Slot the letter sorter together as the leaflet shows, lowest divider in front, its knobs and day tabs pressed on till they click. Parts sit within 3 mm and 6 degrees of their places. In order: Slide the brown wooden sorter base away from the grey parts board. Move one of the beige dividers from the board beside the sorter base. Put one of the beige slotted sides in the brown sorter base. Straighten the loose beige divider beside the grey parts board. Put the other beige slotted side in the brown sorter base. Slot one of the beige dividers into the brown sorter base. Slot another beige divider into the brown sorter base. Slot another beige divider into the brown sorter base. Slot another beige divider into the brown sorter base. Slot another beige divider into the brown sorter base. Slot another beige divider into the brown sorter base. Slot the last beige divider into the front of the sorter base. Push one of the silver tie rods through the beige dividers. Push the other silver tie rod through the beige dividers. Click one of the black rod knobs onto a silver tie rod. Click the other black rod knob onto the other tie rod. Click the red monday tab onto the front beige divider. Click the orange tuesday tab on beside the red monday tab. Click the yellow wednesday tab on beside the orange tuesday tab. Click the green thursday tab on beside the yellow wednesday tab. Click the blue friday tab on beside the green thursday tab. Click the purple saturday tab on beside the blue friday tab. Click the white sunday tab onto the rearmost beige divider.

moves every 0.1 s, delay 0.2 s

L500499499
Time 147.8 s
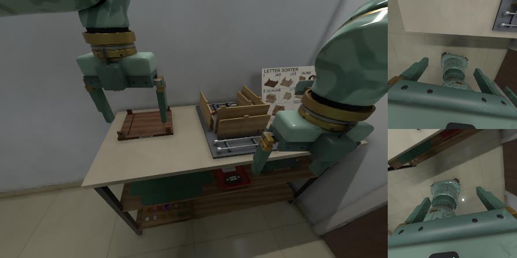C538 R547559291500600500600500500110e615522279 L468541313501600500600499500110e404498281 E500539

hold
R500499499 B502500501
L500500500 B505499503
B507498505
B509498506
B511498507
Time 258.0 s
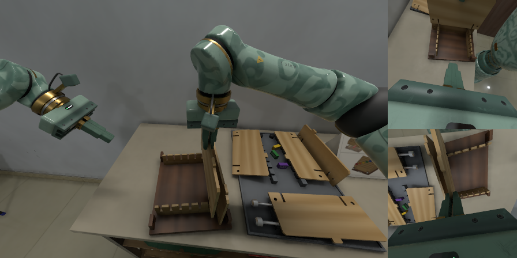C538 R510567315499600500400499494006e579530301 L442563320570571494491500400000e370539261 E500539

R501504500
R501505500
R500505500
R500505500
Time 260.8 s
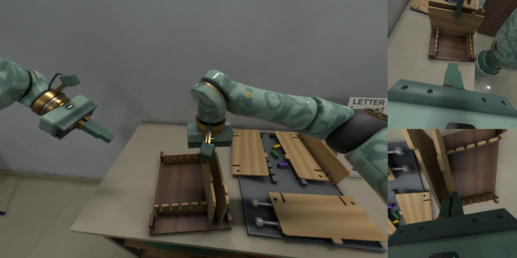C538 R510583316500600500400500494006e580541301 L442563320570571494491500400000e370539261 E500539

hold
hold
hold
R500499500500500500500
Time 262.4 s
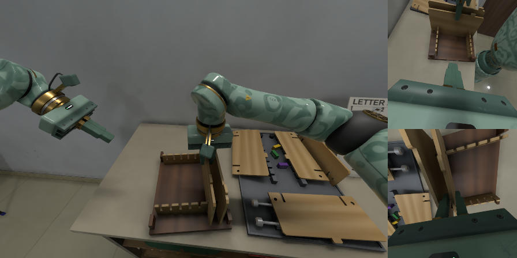C538 R510584316499600500400499494016e580542301 L442563320570571494491500400000e370539261 E500539

R500494500
R501486499
R501472499
R504462500500500502512
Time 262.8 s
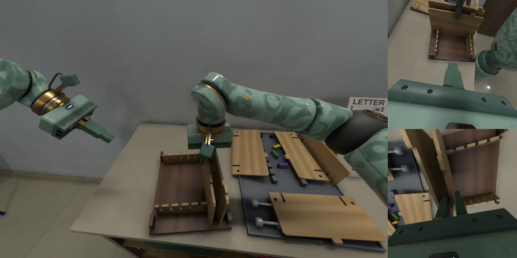C538 R510583316499600500400499494015e580541301 L442563320570571494491500400000e370539261 E500539

R516462504500502507500
R531471507500504512500
R542489509500505516500
R546503510500505519500
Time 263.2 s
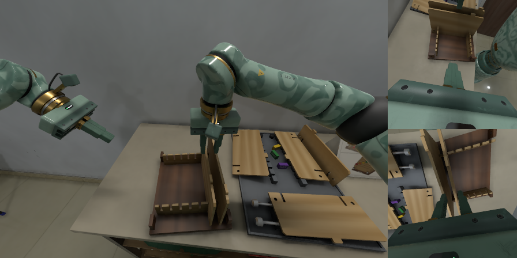C538 R515569317493600500400493496027e588534298 L442563320571571494491500400000e370539261 E500539

R547512511500506519500
R547514512500506519500
R547514512500506519500
R546514512501505519500e537529456
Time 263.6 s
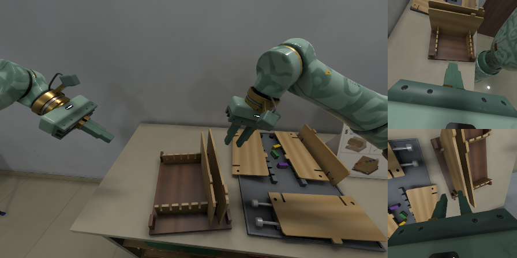C538 R531569321470596502405470502027e606544289 L442563320571571494491500400000e370539261 E500539

R546514512502506519500
R546514512502506518500
R546515512503506518500
R546518513503506518500
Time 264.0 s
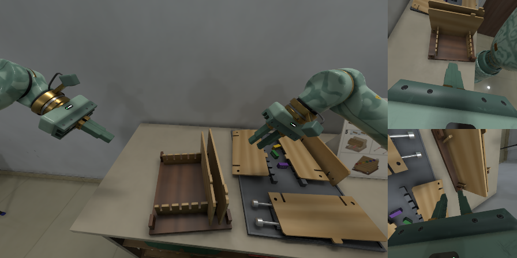C538 R551575326446584506417445509027e622556271 L442563319571571494491500400000e370539261 E500539

R542524512503505516500
R535531510503504514500
R524538507502503510500
R515539504501502506500
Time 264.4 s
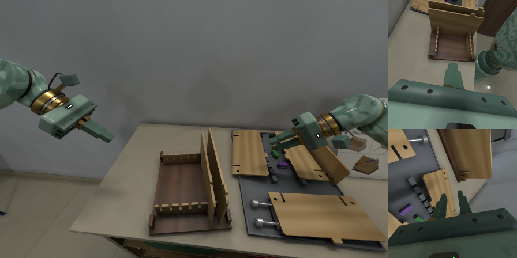C538 R569583331427567514434426513027e630560256 L442563319570571494491500400000e370539261 E500539

R506529501
R502519500
hold
R499502500
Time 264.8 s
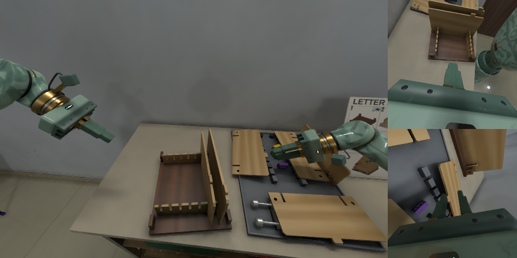C538 R577598333421559518442419513027e629566252 L442563319570571494491500400000e370539261 E500539

R499500500500501500500
R500500499
hold
hold
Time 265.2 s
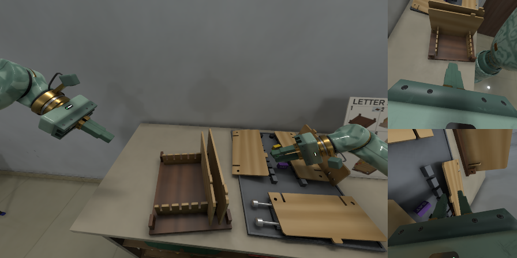C538 R577600333421559518442419513027e629567252 L442563319570571494491500400000e370539261 E500539

R499500500
R496502500
R492504501500500499500
R490507501
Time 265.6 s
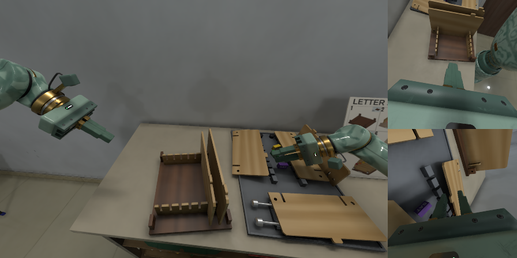C538 R577600333422559518442419513027e629567252 L442563319570571494491500400000e370539261 E500539

R489508502500501499500
R491507502
R493505501500500499500
R494504501
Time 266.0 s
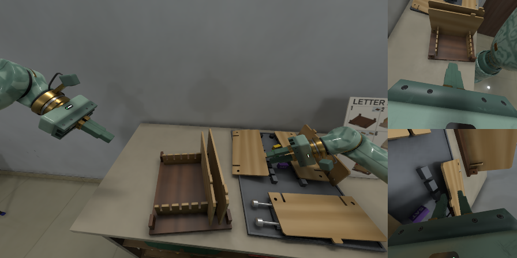C538 R573603334422560519441420514027e628568253 L442563319570571494491500400000e370539261 E500539

R494504501
R494504501
R493504501
R493501501
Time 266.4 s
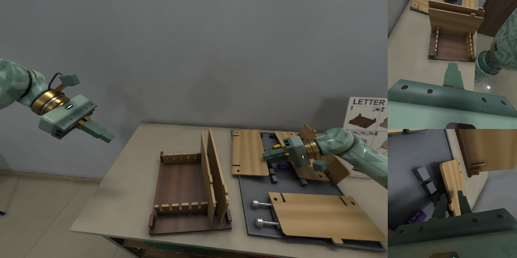C538 R570605335423561519441421514027e627570254 L442563319570571494491500400000e370539261 E500539

R494497501
R494494501
R494491501500500500488
R494490501
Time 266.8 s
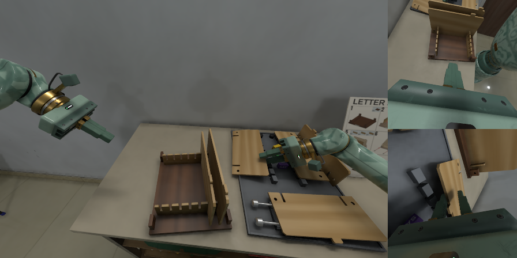C538 R567606335423561519441421514027e626571255 L442563319570571494491500400000e370539261 E500539

R494490500
R494490500
R494490501
R494491501
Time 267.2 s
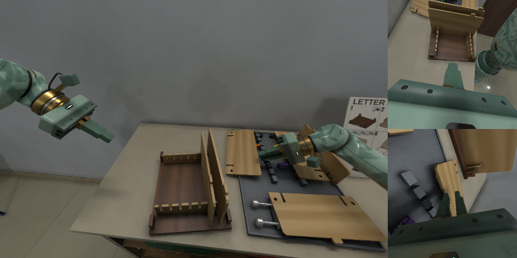C538 R565602336423561519441421514015e626570256 L442563319570571494491500400000e370539261 E500539

R495492500
R497495500
hold
hold
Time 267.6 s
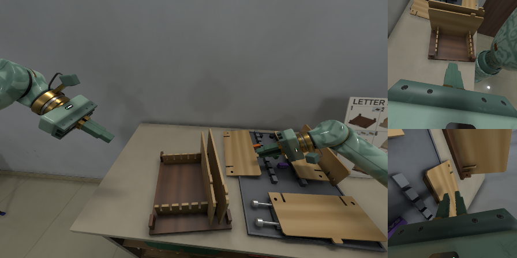C538 R563599336423561519441421514015e626570257 L442563319570571494491500400000e370539261 E500539

R500499499500500500486
hold
hold
R500500500
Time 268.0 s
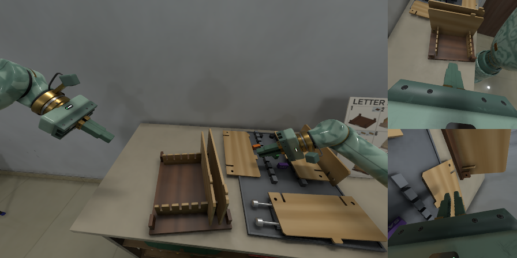C538 R563598336423561519441421514000e626569257 L442563319570571494491500400000e370539261 E500539

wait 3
L500500500
R500500500e498499499 L500501500e501497499
Re496496498 Le501494498
Re495493498 L500500499e501491497
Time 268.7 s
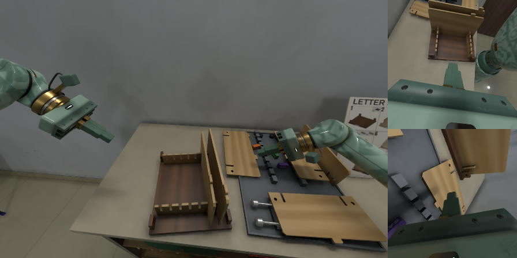C538 R563599337423561519441421514000e625570257 L442563320570571494491500400000e370540261 E500539

Re495491498 Le502489497
Re494489498 Le502487497
R500501500e493488498 Le502486496
Re492488498 Le503486497
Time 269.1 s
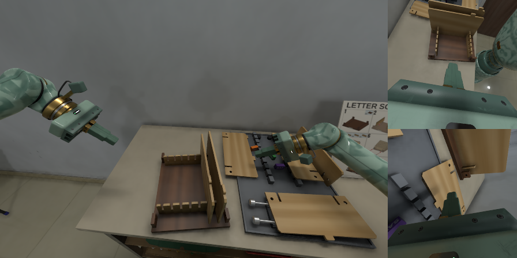C538 R563604339423561519441421514000e624573260 L442569323570571494491500400000e371542263 E500539

Re492487498 L500500499e503486497
R500499500e492487498 Le503487497
Re493489499 L500500499e502488497
R500499500e495491499 L500499499e502490498
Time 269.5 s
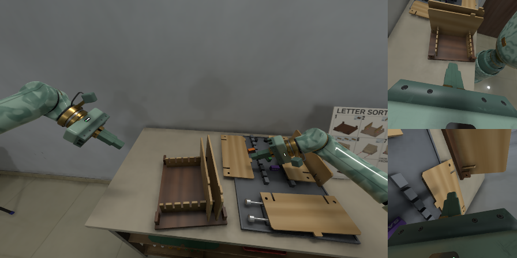C538 R563613343423561518441420514000e620576263 L442577327571571494491500400000e372545265 E500539

R500499500e496493499 Le502493499
Re498495499 L500498500
hold
hold
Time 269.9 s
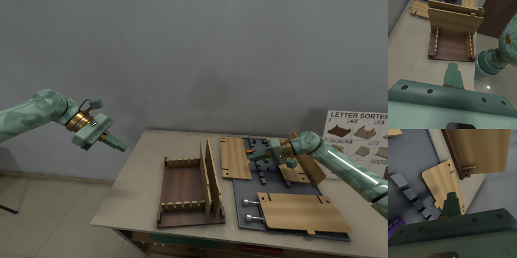C538 R563619346423561519441421514000e618578265 L442583329570571494491500400000e372546267 E500539

hold
hold
L500499499
R500499500500501500538
R501500501499504498500
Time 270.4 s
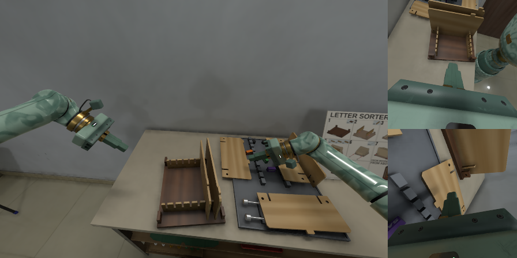C538 R563619346423561519441421514000e618578265 L442583329570571494491500400000e373546267 E500539

R503501502497510495500
R505502505493517491500
R507503507490523488500
R508504508486528486500
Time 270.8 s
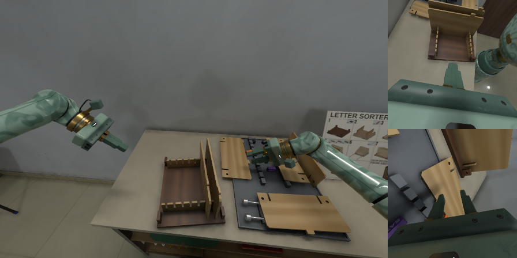C538 R563619347426564522439423519038e619577264 L442583329570571494491500400000e373546267 E500539

R510504507483531486500
R510504507482532488500
R509503506480532490500
R509503505479531492500
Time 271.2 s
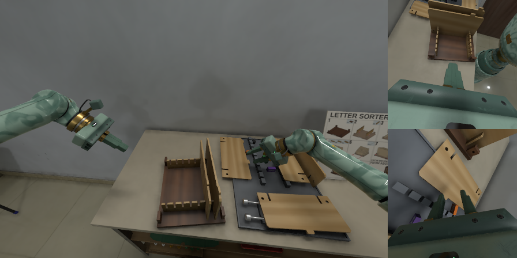C538 R567621350450581532441442555038e620573265 L442583329570571494491500400000e373546267 E500539

R508502504478531495500
R507502503478530498500
R505502503479528500500
R504501502481525502500
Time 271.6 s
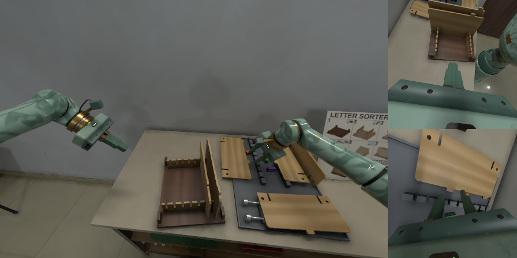C538 R570622352473594523469469590038e616570274 L442583329570571494491500400000e373546267 E500539

R503501502485520503500
R502500501490514503500
R500499501494508502500
R500499500
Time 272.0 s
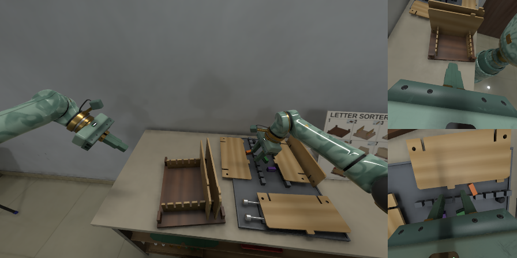C538 R572623353476597506504495600038e609568282 L442583329570571494491500400000e373546267 E500539

hold
hold
hold
hold
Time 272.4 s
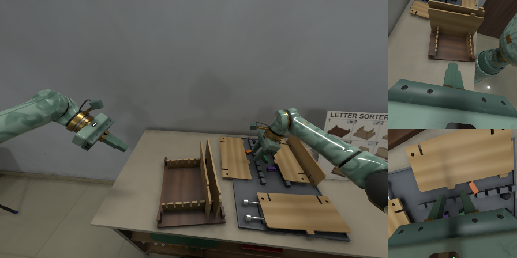C538 R572623353475597503511500599038e607568283 L442583329570571494491500400000e373546267 E500539

R500503499
R499508499500500499500
R498514499
R497518499500500499500
R498516498
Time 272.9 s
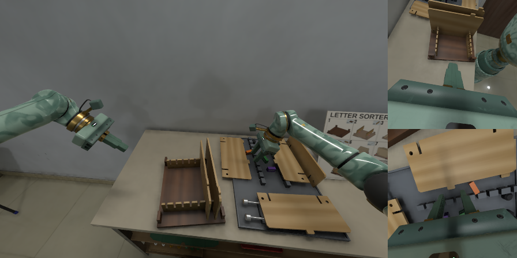C538 R572626353476597503511500599038e607569283 L442583329570571494491500400000e373546267 E500539

R499511499500499499500
R499505499
hold
hold
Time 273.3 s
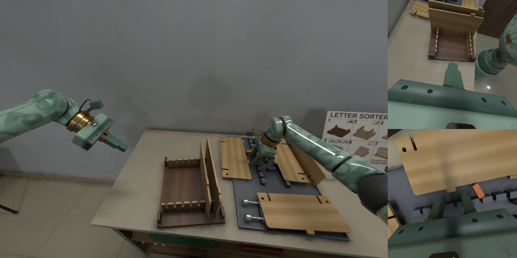C538 R571632353477597502511500599038e605571283 L442583329570571494491500400000e373546267 E500539

hold
R500501500
R500502500
R499504500
R499504500
R499504500
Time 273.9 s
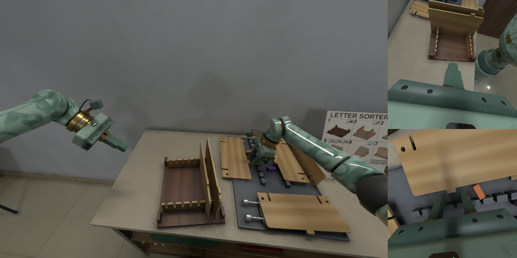C538 R571632353477597502510500599038e605572283 L442583329570571494491500400000e373546267 E500539

R499504499
R499504499
R498504500
R497503500
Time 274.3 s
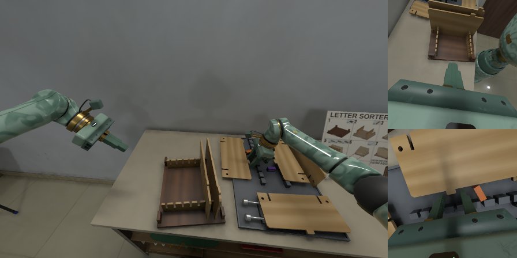C538 R570634353477597502510500599038e604573283 L442583329570571494491500400000e373546267 E500539

R496501500
hold
hold
R499499500501500500462
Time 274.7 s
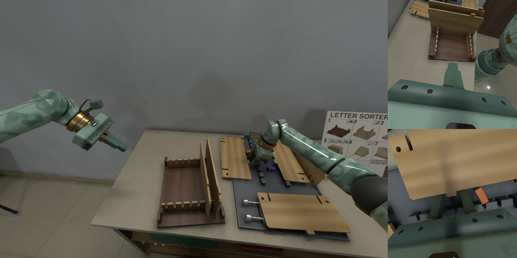C538 R569636353477597502511500599038e603573284 L442583329570571494491500400000e373546267 E500539

hold
R500500499
hold
hold
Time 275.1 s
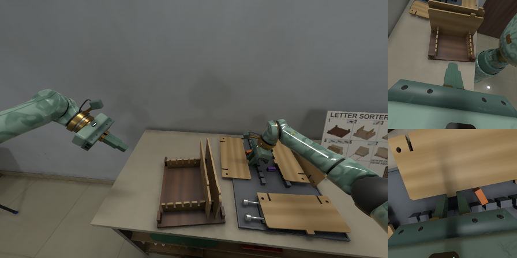C538 R569636353477597503510500599021e603574284 L442583329570571494491500400000e373546267 E500539

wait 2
R500497500499500496500
R500493500499500492500
R499490500499500488500
R498488500499500487500
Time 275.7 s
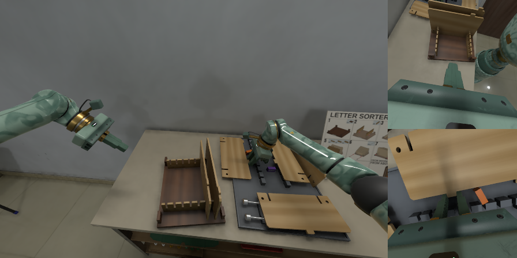C538 R569635353481598502511500599021e603573284 L442583329570571494491500400000e373546267 E500539

R497486500499500486500
R496485500499500486500
R495485500498500487500
R495485500498500487500e488479515
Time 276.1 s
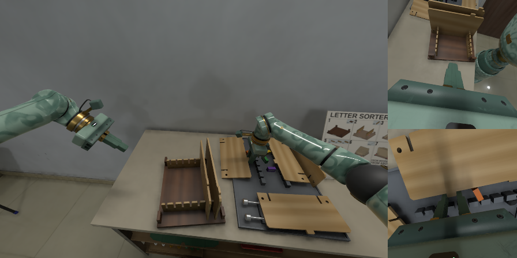C538 R568630353500600501511500599022e601568288 L442583329570571494491500400000e373546267 E500539

R495485500499500487500e487475515
R495484500499500487500e485475515
R494485500499500487500e482478514
R493486500499500488500e480480515
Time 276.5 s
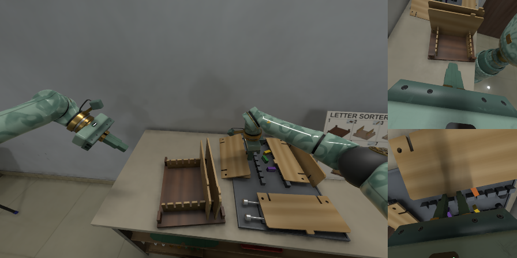C538 R566625354519598498511500599021e596561294 L442583329570571494491500400000e373546267 E500539

R493487500499500489500e481482512
R494490500499500491500e483486509
R496493500499500495500
hold
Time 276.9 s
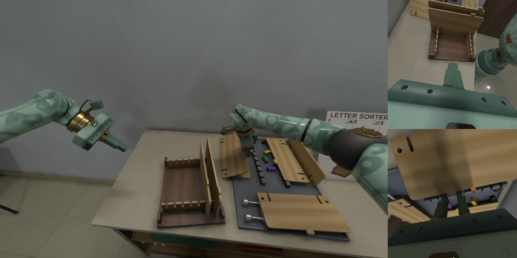C538 R563619354535594496511500599021e588552300 L442583329570571494491500400000e373546267 E500539

hold
hold
hold
R500494500501499500500
R500488501501498500500
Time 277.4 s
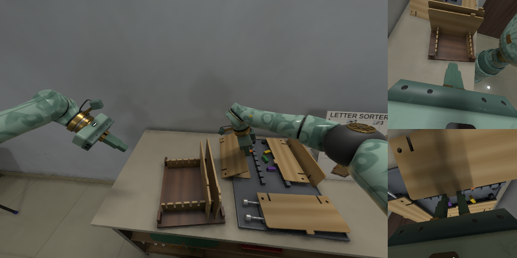C538 R563618354538592496511500599021e585550301 L442583329570571494491500400000e373546267 E500539

R500482502501497499500
R500481503501497499500
R503480503500496499500
R506480502500495499500
